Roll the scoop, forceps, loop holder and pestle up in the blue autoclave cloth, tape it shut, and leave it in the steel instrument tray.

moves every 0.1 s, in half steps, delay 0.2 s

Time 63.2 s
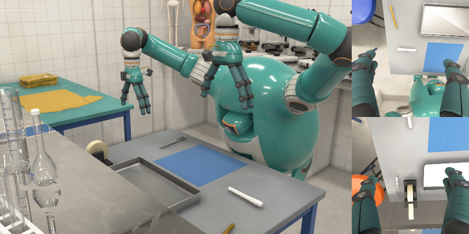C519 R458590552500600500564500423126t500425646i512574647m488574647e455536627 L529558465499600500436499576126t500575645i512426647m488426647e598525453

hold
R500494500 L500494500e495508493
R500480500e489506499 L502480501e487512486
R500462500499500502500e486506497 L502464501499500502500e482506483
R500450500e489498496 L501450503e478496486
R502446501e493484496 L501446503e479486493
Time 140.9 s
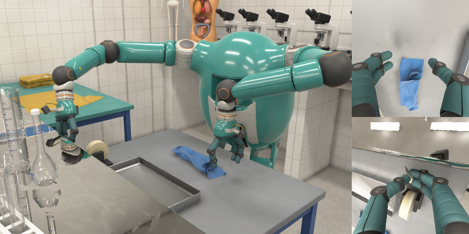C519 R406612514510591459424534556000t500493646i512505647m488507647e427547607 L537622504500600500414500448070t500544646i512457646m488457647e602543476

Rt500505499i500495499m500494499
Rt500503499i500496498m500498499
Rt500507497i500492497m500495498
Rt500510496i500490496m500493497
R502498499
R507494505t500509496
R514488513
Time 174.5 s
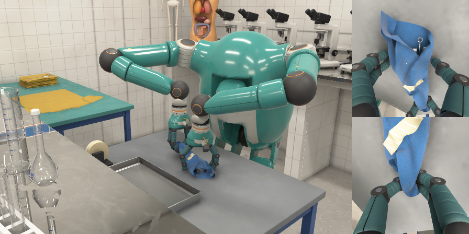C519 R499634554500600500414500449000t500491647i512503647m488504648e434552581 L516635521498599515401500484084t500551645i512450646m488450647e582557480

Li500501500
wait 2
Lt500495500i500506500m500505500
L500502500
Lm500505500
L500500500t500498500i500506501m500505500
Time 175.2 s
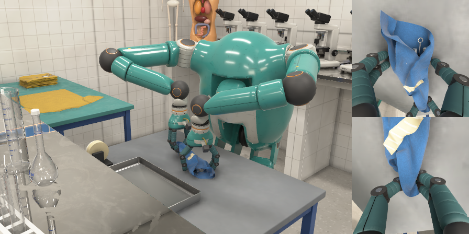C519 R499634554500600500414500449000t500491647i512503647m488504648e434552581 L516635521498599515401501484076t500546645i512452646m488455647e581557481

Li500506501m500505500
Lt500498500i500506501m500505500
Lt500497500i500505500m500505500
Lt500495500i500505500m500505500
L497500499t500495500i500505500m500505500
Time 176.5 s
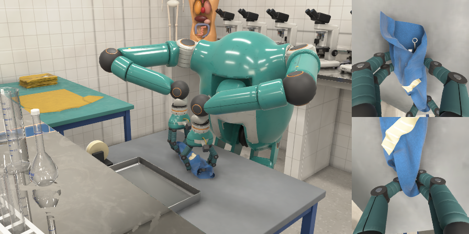C519 R499634554500600500414500449000t500491647i512503647m488504648e434552581 L516635521498599515401500484049t500534646i512464646m488471647e581557481

L500500500t500495500m500501500
Lt500499499i500505500
Li500505500
L500502500t500495499i500502500m500504499
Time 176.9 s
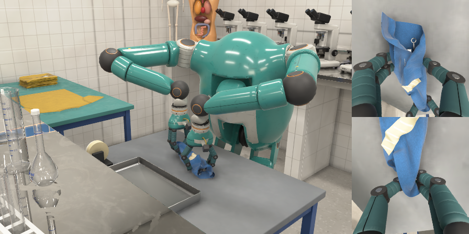C519 R499634554500600500414500449000t500491647i512503647m488504648e434552581 L516635521498599515401500484047t500533646i512468647m488471647e581557481

Lt500490498i500505499m500508498
Lt500486497i500508498m500511497
hold
Lt500493499i500504500m500506499
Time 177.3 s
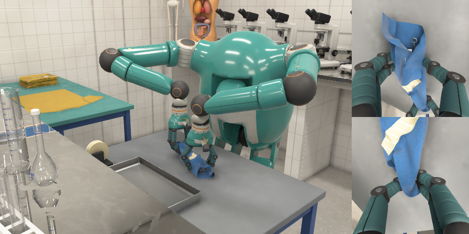C519 R499634554500600500414500449000t500491647i512503647m488504648e434552581 L516635521497599515401500484041t500530645i512470646m488473646e582557481

Lt500495500
L502504499t500495500i500503500m500506499
Lt500494499i500504499m500507499
Lt500493499i500505499m500508499
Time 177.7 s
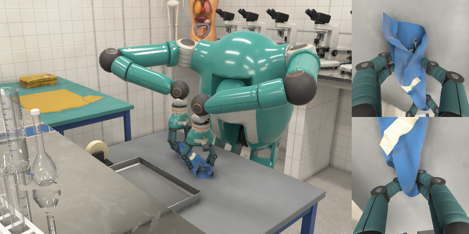C519 R499634554500600500414500449000t500491647i512503647m488504648e434552581 L516634521497599515401499484038t500528645i512471646m488473646e582557480

Lt500492498i500506499m500509498
Lt500491498i500506499m500510498
Lt500490498i500507499m500510498
L502504499t500490498i500507499m500511498
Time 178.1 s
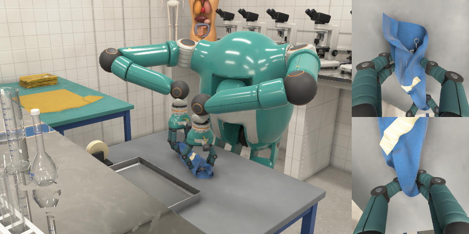C519 R499634554500600500414500449000t500491647i512503647m488504648e434552581 L516634521497599516401499484035t500526644i512473646m488475646e582556480

L500502500t500489497i500508498m500512497
L499502498t500488497i500509498
L499502498m500512497
hold
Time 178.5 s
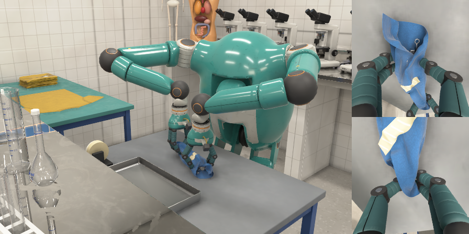C519 R499634554500600500414500449000t500491647i512503647m488504648e434552581 L516634521497599516401500484034t500526645i512474646m488475646e582556480

L500502500
hold
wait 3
R500496500 L500496500
R500490500 L500492500
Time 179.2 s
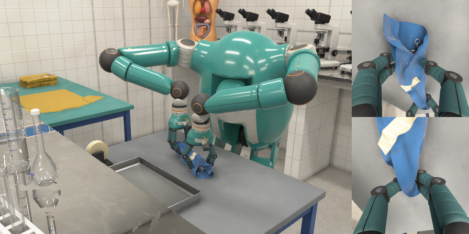C519 R499634554500600500414500449000t500491647i512503647m488504648e434552581 L516634521497599515401500484034t500526645i512474646m488476646e582556480

R497482499 L499486498t500489497i500507499m500510498
R497478499 L499484498t500488496i500507498m500511497
R495474499 L496480498t500489497i500507499m500509498
R492472498502500499500 L493476495t500497500i500503500m500503500
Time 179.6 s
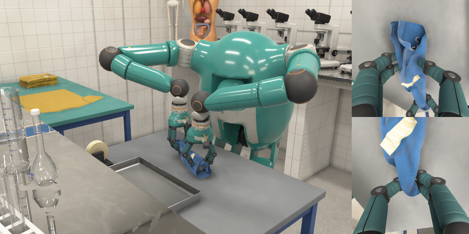C519 R499631554500600500414500449000t500491647i512503647m488504648e434550582 L516631521497599515401500484017t500517643i512480645m488485644e582555480

R489470497 L490476494t500502502i500500501m500500501
R488470495502500499500 L487476494t500502502i500500501m500500501
R489474497 L487478494m500501501
R490478499503500501500 L493482495t500498500i500502500m500503500
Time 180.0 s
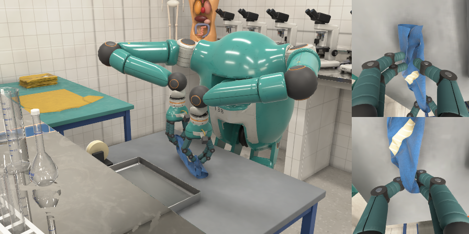C519 R497624553500600501414501449000t500491647i512503647m488504648e433545584 L513625520497599515401500484013t500515643i512482645m488487645e581552480

R495488499 L496490498t500501502i500501501m500499502
Lt500499502i500502501m500502502
R500500500 Lt500498501i500503501
R500500500 L500500500t500496500i500504500m500505500
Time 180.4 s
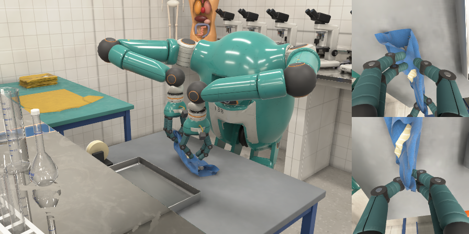C519 R496622553500600502414501449000t500491647i512503647m488504648e432543586 L513623519498599516401500484012t500515645i512483646m488488647e581551480

Lt500496500i500505500m500506499
Lt500496500i500505500m500506499
Lt500496500i500505500m500504500
R500502500 L502500499t500509500i500493500m500488500
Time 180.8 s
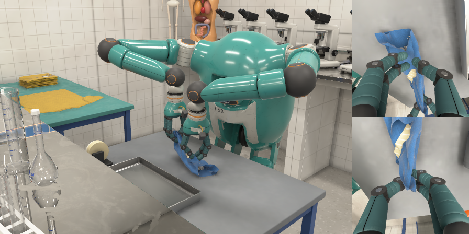C519 R496622553500600502414501449000t500491647i512503647m488504648e433543586 L513623519497599516401500484002t500510645i512488647m488494646e581551480

R499508503 L503502498497496499500t500519500i500484500m500480500
R499514505 L507502496497494499500t500525500i500477500m500478500
R497518506 L509502495495492499500t500527500i500474500m500471500
R497520506 L510502494495490499500t500527500i500472500m500470500
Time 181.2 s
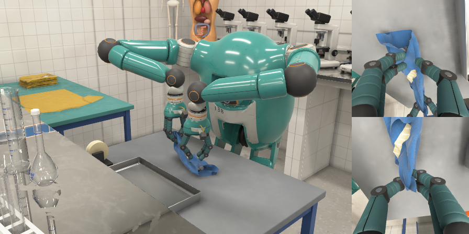C519 R496623553500600502414501449000t500491647i512503647m488504648e432544586 L513624519497599514402500482031t500526645i512476647m488479646e581550480

R497522506 L510502494495490499500t500521500i500478500m500475500
R499522505 L510502494495492499500
R499522505 L511502496495492499500
R497520506 L510504494495490499500
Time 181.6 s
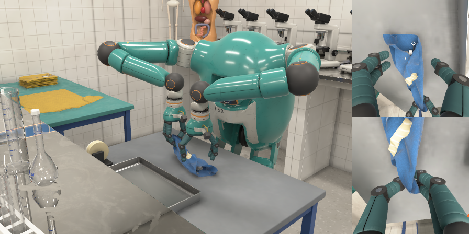C519 R495629555500600502414501449000t500491647i512503647m488504648e432547586 L516624517498600509403500475089t500554646i512448647m488447647e582549480

R499518505 L510504494495490499500
R498514504 L510502494495490499500
L510502494494490497500
L510502494494492497500
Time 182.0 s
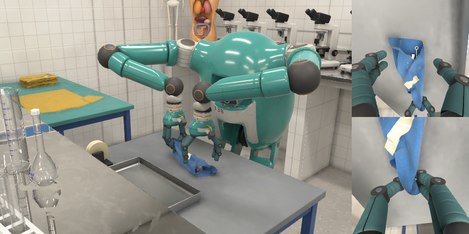C519 R494632556500600502414501449000t500491647i512503647m488504648e432550587 L518625516498600505406500467091t500555646i512447647m488446647e583549479

L511502496496492498500
L511502496496492498500
L510504494495492499500
L507504496496494500500
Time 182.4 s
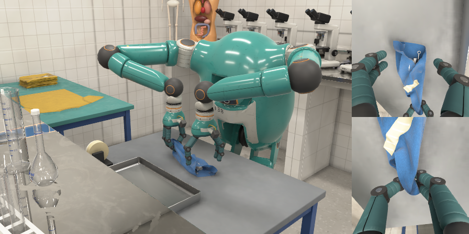C519 R494632556500600502414501449000t500491647i512503647m488504648e432550587 L520625515500600502407500462091t500555646i512447647m488446647e584548479

L503504498
L502504499500498500500
L500504500
L500504500
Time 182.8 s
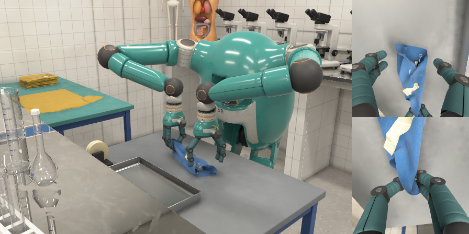C519 R494632556500600502414501449000t500491647i512503647m488504648e432550587 L521626514500600500409500459091t500555646i512447647m488446647e584548479

L500506500
L500506500
L500506500
L500504500
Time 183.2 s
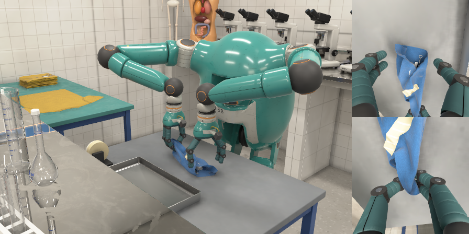C519 R494632556500600502414501449000t500491647i512503647m488504648e432550587 L521627514500600500409500459091t500555646i512447647m488446647e584549479

L500504500
hold
hold
hold
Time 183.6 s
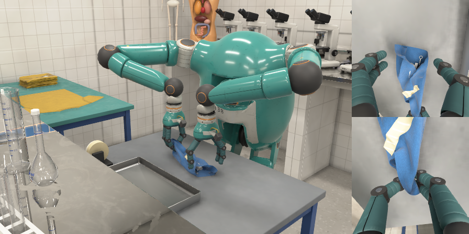C519 R494632556500600502414501449000t500491647i512503647m488504648e432550587 L521628514500600500409500459091t500555646i512447647m488446647e584549479

L500506500
L496516498
L496524498
L497526499
L498524501
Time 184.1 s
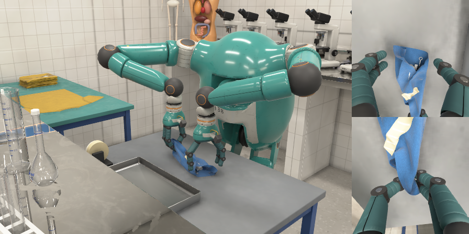C519 R494632556500600502414501449000t500491647i512503647m488504648e432550587 L521631514500600500409500459091t500555646i512447647m488446647e584551479

L500518500
L500512500
L500508500
L500506500
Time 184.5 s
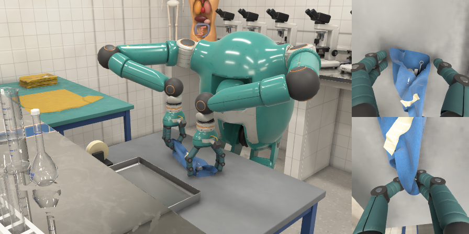C519 R494632556500600502414501449000t500491647i512503647m488504648e432550587 L521635514500600500409500459091t500555646i512447647m488446647e583554480

L500506500
hold
hold
Lt500493500i500505500m500505500
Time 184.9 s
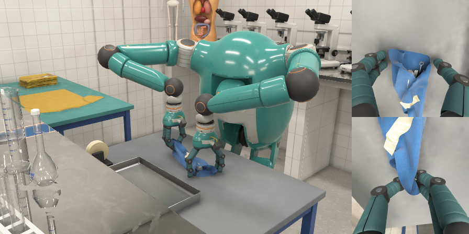C519 R494632556500600502414501449000t500491647i512503647m488504648e432550587 L521635514500600500409500459092t500555646i512446647m488446647e583554480

hold
Lt500495500
Li500505500m500505500
Li500505500m500505500
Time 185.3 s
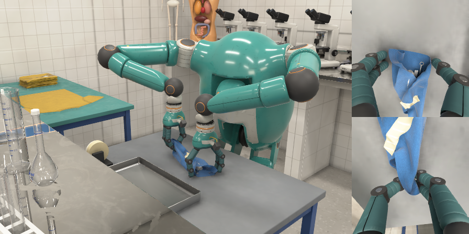C519 R494632556500600502414501449000t500491647i512503647m488504648e432550587 L521636514500600500409500459083t500550646i512449646m488449646e583554480

L500502500i500506500m500506500
Lt500497500i500506500m500506500
Li500506500m500506500
Lt500497500i500506500m500505500
Lt500497500i500506501m500506501
L499504498i500505501
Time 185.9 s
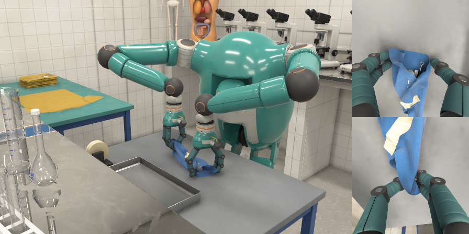C519 R494632556500600502414501449000t500491647i512503647m488504648e432550587 L521636514500600500409500459075t500547646i512455646m488456646e583554480

L499504498t500497500i500505500m500505500
R500500500 Lt500496500i500505500m500505500
L500502500t500495500i500505500m500505500
L500502500t500495500i500505500m500505500
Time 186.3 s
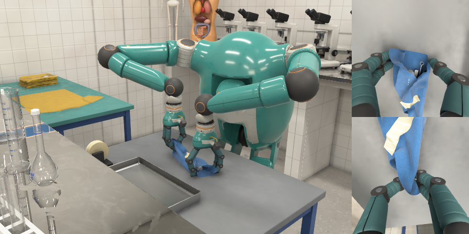C519 R494632556500600502414501449000t500491647i512503647m488504648e432550587 L521635514500600500409500459068t500544646i512459646m488459647e583554480

Lt500495500i500505500m500505500
Lt500495500i500505500m500505500
Lt500495500i500505500m500505500
Lt500495500i500505500m500505500
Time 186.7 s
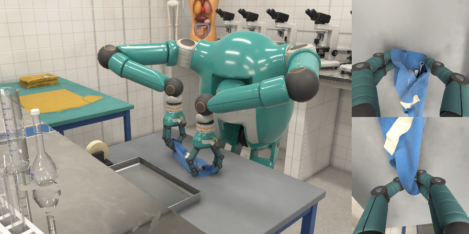C519 R494632556500600502414501449000t500491647i512503647m488504648e432550587 L521635514500600500409500459059t500539646i512463646m488463647e583554480

Lt500495500i500505500m500505500
Lt500495500i500505500m500505500
L502504499t500495500i500505500m500505500
Lt500495500i500505500m500505500
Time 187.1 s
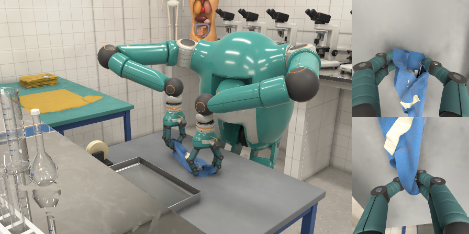C519 R494632556500600502414501449000t500491647i512503647m488504648e432550587 L521635514500600500409500459047t500533646i512468646m488468647e583554480

Lt500495500i500505500m500505500
Lt500495500i500505500m500505500
L500504500t500494500i500505500m500505500
Lt500494500i500505500m500505500
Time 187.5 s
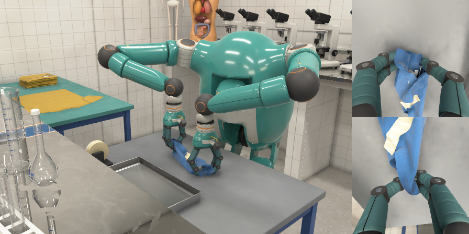C519 R494632556500600502414501449000t500491647i512503647m488504648e432550587 L521635514499600500409499459037t500528646i512474646m488473647e583554480

Lt500494500i500505500m500505500
L502502499t500494500i500505500m500505500
Lt500494500i500505500m500505500
L503504501t500494500i500505500m500505500
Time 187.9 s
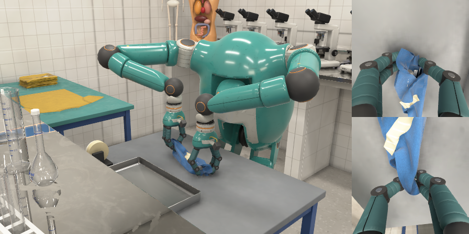C519 R494632556500600502414501449000t500491647i512503647m488504648e432550587 L520635514499600500409499459027t500523646i512479646m488478647e583554480

Lt500494500i500505500m500505500
Lt500494500i500505500m500505500
Lt500494500i500505500m500505500
Lt500494500i500505500m500505500
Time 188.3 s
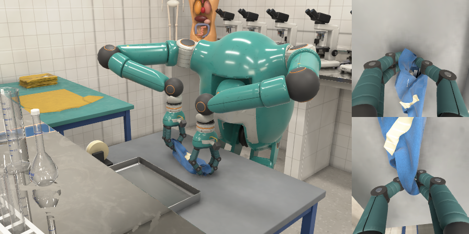C519 R494632556500600502414501449000t500491647i512503647m488504648e432550587 L520635514499600500409499459015t500516646i512484646m488484647e583554480

Lt500494500i500505500m500505500
L503504501t500494500i500505500m500505500
Lt500494500i500505500m500505500
L503504501t500493499i500506500m500506500
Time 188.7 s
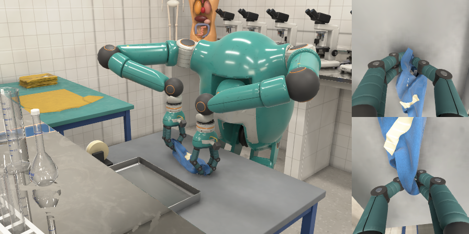C519 R494632556500600502414501449000t500491647i512503647m488504648e432550587 L520635514499600500409499459003t500510646i512490647m488490647e583554480

Lt500492499i500506500m500506500
L503504501t500498499i500507499m500507499
Lt500496498i500504498m500504498
L502504499t500491496i500507497m500507497
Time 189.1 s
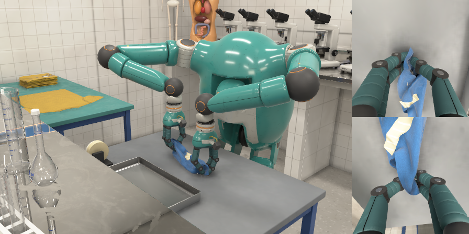C519 R494632556500600502414501449000t500491647i512503647m488504648e432550587 L520635514499600500409499459000t500507647i512493648m488492648e583554480

Lt500486494i500510495m500510495
Lt500483492i500512494m500512494
hold
Lm500512495
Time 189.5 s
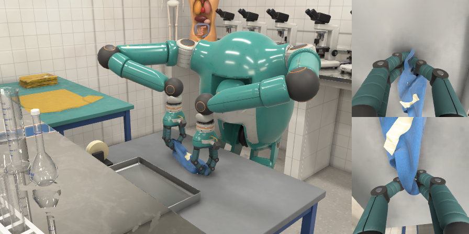C519 R494632556500600502414501449000t500491647i512503647m488504648e432550587 L520635514499600500409499459000t500507646i512494648m488494647e583554480

hold
hold
L503504501
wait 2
L502502499
R500494500 L502496499
R499488503502500499500 L502488499
R499482503504500500500 L500478500
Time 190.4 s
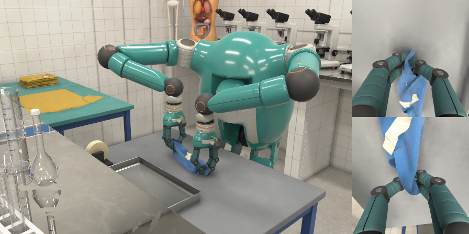C519 R494631556500600502414501449000t500491647i512503647m488504648e432549587 L521635514500600500409500459000t500507646i512494647m488494647e583554480

R498478501504500500500 L500472500
R498476501503500498500 L500470500
R498476504503500498500 L500470500
R498474504504500500500 L500468500
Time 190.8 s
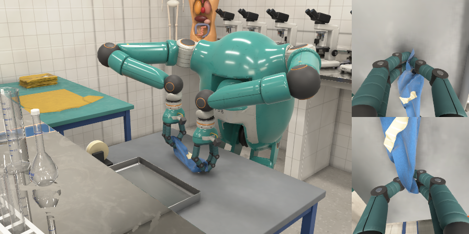C519 R494628556500600505414503449000t500491647i512503647m488504648e431546588 L521630514499600500409500459000t500506646i512494647m488494648e584551479

R498472504506500499500 L500464500
R498472504506500499500 L499462498
R497472502504500500500e502474503 L502466499
R498474501 L500470500
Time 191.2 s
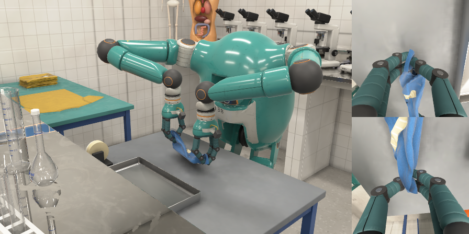C519 R494621557502600508414506449000t500491647i512503647m488504648e431543589 L521622514500600500409500459000t500506646i512494647m488494648e585547479

R499480503502500499500 L500476500
R499490503 L500488500
R500496500
hold
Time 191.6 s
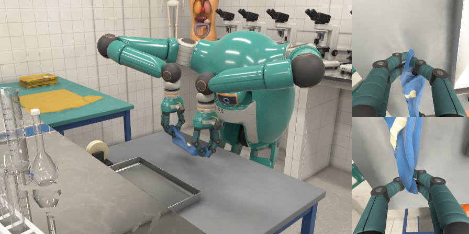C519 R493617558502600510414507449000t500491647i512503647m488504648e431539590 L521617514499600500409500459000t500506646i512494647m488494648e585544479

hold
hold
R494490494498500501500 L495492491
R489480485494500501500 L488486484
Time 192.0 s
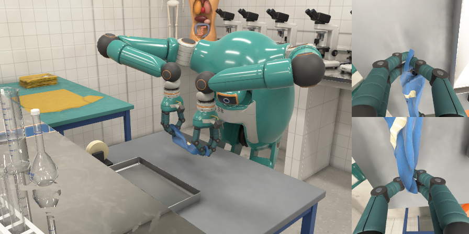C519 R493617558502600510414507449000t500491647i512503647m488504648e431539590 L521617514500600500409500459000t500506646i512494647m488494648e585544479

R485472479492500502500 L484480477
R482470476490500503500 L481478474
R478470471489500502500 L477478469
R475476466491498501500 L475484466499498498500
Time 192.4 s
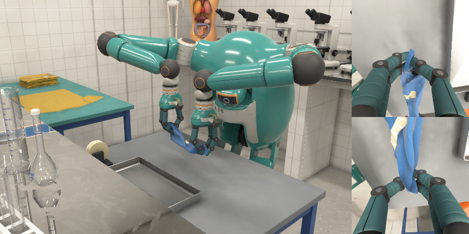C519 R491613554501600505414503449000t500491647i512503647m488504648e431536593 L518614510500600500409500459000t500506646i512494647m488494648e585542479

R469486458496496500500 L472490460499496498500
R463494452498494501500 L470496457500494500500
R462498450500494500500 L470498453500494500500
R461500449500494500500e503498489 L470500453498494501500
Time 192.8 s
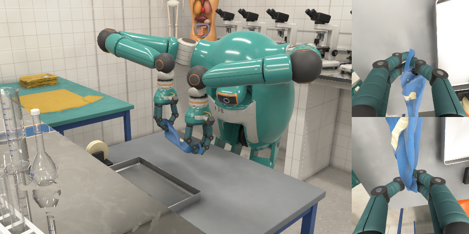C519 R485608546500600500415500447000t500491647i512503647m488504648e431535595 L513611502500600500410500457000t500506646i512494647m488494648e582542480

R460500447500494500500 L468500454498494501500
R460498447498494501500 L467500452500492500500
R460498447498494501500 L467498452500492500500
R460500447500494500500 L468500454498494501500
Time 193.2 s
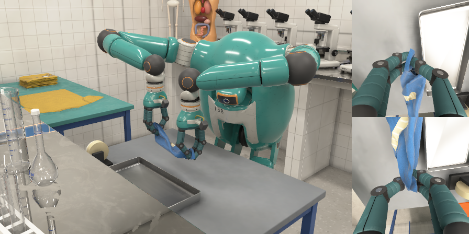C519 R475608533500600500418500443000t500491647i512503647m488504648e431535592 L505611491500600500412500452000t500506646i512494647m488494648e578543482

R460500447500492500500 L467502452498494501500
R461500449498492501500 L470502453500494500500
R463504452498494501500 L470506457500494500500
R467510455 L473512462498496501500
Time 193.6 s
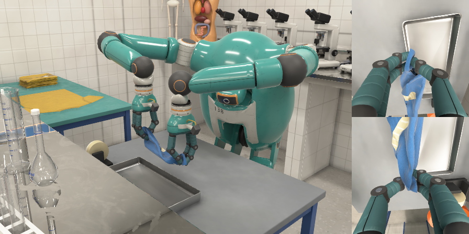C519 R468608523500600500421501439000t500491647i512503647m488504648e433537587 L499611482500600500414500449000t500506646i512494647m488494648e572545484

R471522461500498500500e510508473 L478522466498496501500
R477530469e507514480 L482530473
R484534477e506516483 L487534482
R489540488 L492536486
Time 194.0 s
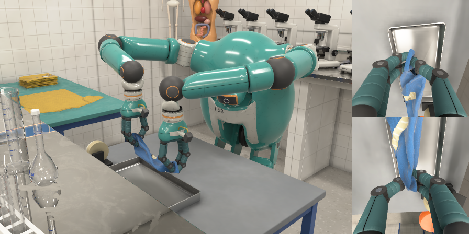C519 R461612514501600500422501437000t500491647i512503647m488504648e434540582 L494614474500600500416500446000t500506646i512494647m488494648e566549488

R493538495 L497532490
R497540499 L501536497
R500540500 L502534499
R499540503 L502532499
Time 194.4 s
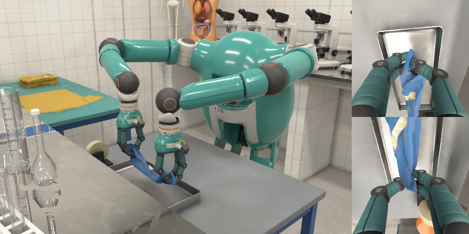C519 R459620512500600500422501437000t500491647i512503647m488504648e435544580 L492622472500600500416500446000t500506646i512494647m488494648e564553489

R498538504 L502534499
R497538502 L502532499
R498532501 L502528499
R501526502 L501522497
